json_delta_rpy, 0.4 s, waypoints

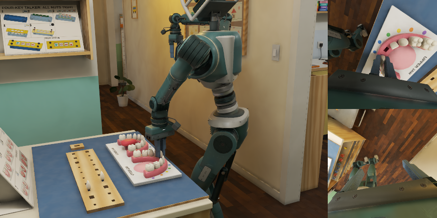R 335 -345 1165, 0 0 -100, 0 -100 0, 110. L 148 400 849, 1 -1 -100, 54 84 0, 13. Base. Camera -327 1579 1371, 35 -90 -26, -93 -36 -2

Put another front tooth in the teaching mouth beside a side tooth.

{"left": {"position": {"x": 0.0, "y": 0.0, "z": -7.9}, "grip": 0.08}}
